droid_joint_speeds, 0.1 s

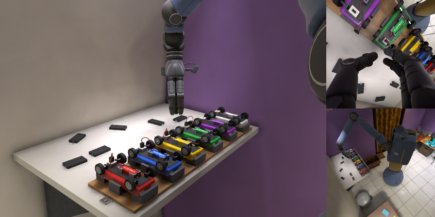R joints 6 132 -61 103 -35 46 4, 272 -865 917, -6 26 -96, 6 96 26, 14, tips 0 -19 177, 15 18 178, -15 18 178. Torso joints 587. Base. Camera 356 109 1231, -3 -95 -31, -100 3 3

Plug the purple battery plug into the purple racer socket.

[0.25, -0.13, -0.08, 0.01, -0.08, -0.51, 0.79, 0.91, 0.000, 0.000, 0.000, 0.000, 0.000, 0.000, 0.000, 0.000, 0.000, 0.001, 0.000, 0.000, 0.00]
